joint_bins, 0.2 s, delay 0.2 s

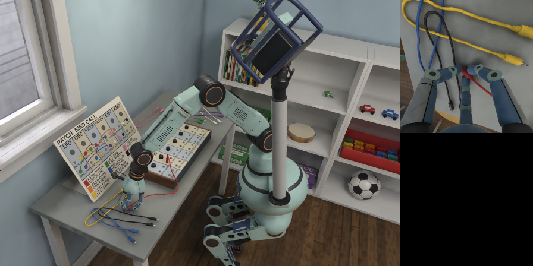R joints -31 32 93 -2 30 161, 489 323 758, 18 21 -96, -63 -73 -27, 13, tips 0 -18 147, 11 4 146, -12 5 147. Torso joints 122. Base. Camera 166 1193 1787, 6 -81 -58, -99 -12 7

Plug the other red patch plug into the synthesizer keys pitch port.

128 128 128 128 128 128 0 128 128 128 128 129 129 128 128 128 128 128 128 128
